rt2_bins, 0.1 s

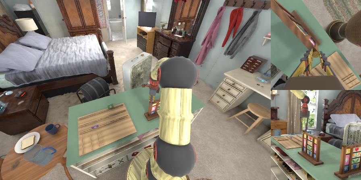R 410 -339 252, 0 1 -100, -61 80 1, 24. Base. Camera 40 136 950, 56 -45 -69, -63 -78 0

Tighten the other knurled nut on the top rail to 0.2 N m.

0 128 128 128 128 128 128 185 128 128 128
